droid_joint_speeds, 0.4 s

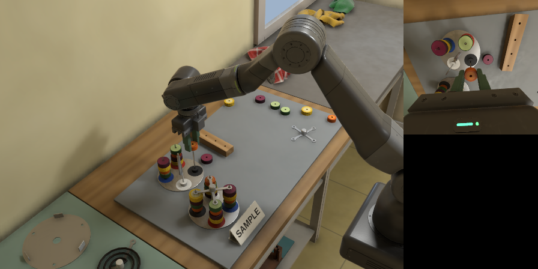R joints -17 51 62 0 67 17, 670 115 128, 0 0 -100, 0 -100 0, 29. Torso joints 449. Base. Camera -3 862 983, 50 -59 -63, -79 -60 -6

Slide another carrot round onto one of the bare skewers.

[0.00, 0.05, 0.02, 0.00, -0.07, 0.00, 0.79, 0.000, 0.000, 0.000, 0.000]
